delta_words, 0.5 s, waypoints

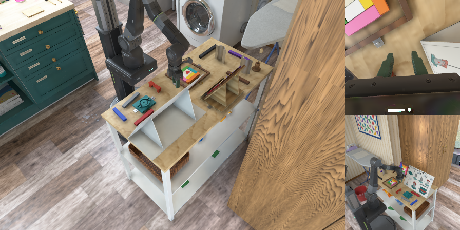R -16 1041 1085, 1 100 0, 40 0 -92, 38. Base. Camera 1949, -3 78 63, 100 4 0

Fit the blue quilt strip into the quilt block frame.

R left 156 up 4 near 106 cw 33 tipleft 1
